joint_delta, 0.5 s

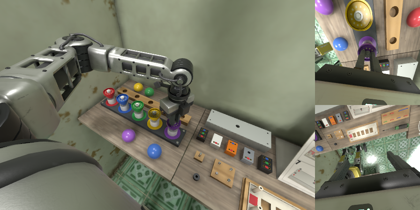R joints 13 124 20 122 -44 97 -143, 264 -306 1211, 0 0 -100, 0 -100 0, 110. L joints 82 44 -93 112 -98 84 -44, 395 154 923, -1 -1 -100, 92 -39 0, 16. Torso joints 443. Base. Head 33 46. Camera 107 44 1318, 59 38 -72, 55 -84 0

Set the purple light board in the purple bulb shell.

R498501501499500499500500 L496501497504490498506496 B500500500 E500500
